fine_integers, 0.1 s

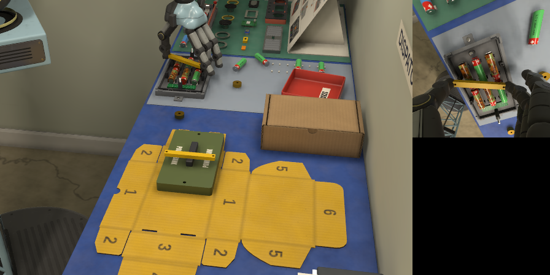R 573 29 877, 0 0 -100, 55 -84 0, 108, tips 0 -70 176, 30 94 176, 0 62 178, -30 104 173. Base. Camera 18 -1348 1610, 34 75 -57, 91 -41 0
57303,2854,87650,-30104,-8965,-25,10798,0,-6963,17643,3034,9410,17602,0,6165,17803,-3034,10382,17293,0,0,0

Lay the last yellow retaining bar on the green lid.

57314,2863,88636,-30104,-8966,-24,9307,0,-4485,17672,3034,9421,17593,0,2522,17419,-3034,10873,17012,15,0,2
